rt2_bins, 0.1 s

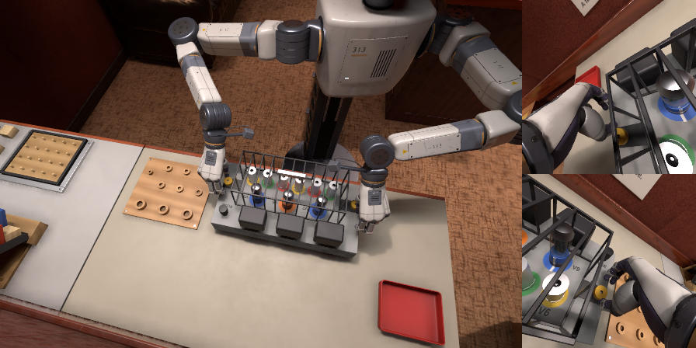R 385 -460 83, 3 8 -100, 94 -35 0, 37, tips 15 21 124, 24 73 126, 6 72 125, -10 40 66, -21 39 60. L 526 -60 86, -2 4 -100, -100 2 2, 30, tips 13 -28 123, 24 -72 125, 6 -73 125, -10 -40 66, -21 -39 60. Base. Camera 779 -325 854, -48 -2 -88, 4 100 -4

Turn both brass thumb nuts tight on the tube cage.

0 128 128 128 128 128 128 197 128 128 128 128 128 128 128 128 128 128 128 128 128 128 128 125 125 127 128 128 128 177 129 128 129 128 128 128 128 128 128 128 128 128 128 128 128 128 128 128
